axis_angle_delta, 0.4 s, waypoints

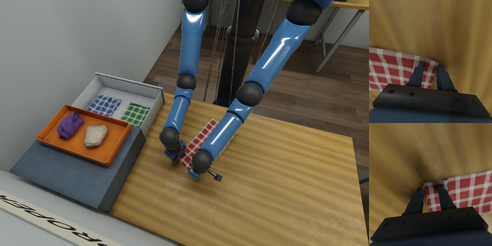R 603 -120 16, -5 11 -99, -93 37 9, 39. L 649 -8 14, -7 -9 -99, 93 -37 -3, 35. Base. Camera 909 60 885, -49 -22 -84, -35 94 -4

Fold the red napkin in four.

right position: -0.7 0.3 -0.4; rotation: 0.14 0.99 0.00 0.7; gripper: 3.0
left position: -0.7 0.2 -0.3; rotation: 0.22 0.98 -0.02 0.7; gripper: 2.6
base: 0.0 0.0 0.0
